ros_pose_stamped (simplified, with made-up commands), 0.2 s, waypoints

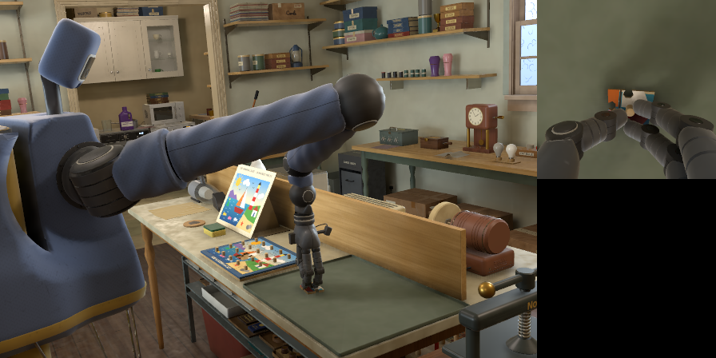R 644 -227 33, 0 0 -100, -35 -94 1, 0, tips 0 -10 176, 15 17 178, -15 7 176. Base. Camera -372 -1386 656, 60 78 -20, 78 -62 -8
pose: {position: {x: 0.6438, y: -0.2268, z: 0.0325}, orientation: {x: 0.984, y: -0.176, z: -0.002, w: 0.002}}
gripper: {position: 0.0002}
thumb: {thumb_x: 0.0000, thumb_y: -0.0103, thumb_z: 0.1755}
index: {index_x: 0.0152, index_y: 0.0174, index_z: 0.1775}
middle: {middle_x: -0.0152, middle_y: 0.0075, middle_z: 0.1764}
base: {forward: 0.0000, left: 0.0000, turn_left: 0.000}

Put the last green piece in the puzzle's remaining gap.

pose: {position: {x: 0.6443, y: -0.2270, z: 0.0356}, orientation: {x: 0.985, y: -0.175, z: -0.002, w: 0.003}}
gripper: {position: 0.0000}
thumb: {thumb_x: 0.0000, thumb_y: -0.0074, thumb_z: 0.1745}
index: {index_x: 0.0152, index_y: 0.0139, index_z: 0.1768}
middle: {middle_x: -0.0152, middle_y: 0.0060, middle_z: 0.1766}
